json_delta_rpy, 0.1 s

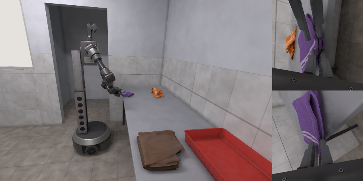R 435 -97 37, 59 66 -47, -31 -35 -88, 14. L 435 -45 22, 84 -36 -41, -38 16 -91, 9. Base. Camera 186 -1798 638, 25 92 -30, 97 -24 4

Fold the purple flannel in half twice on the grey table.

{"right": {"position": {"x": -5.6, "y": -7.2, "z": 0.1}, "grip": 0.19}, "left": {"grip": 0.04}}
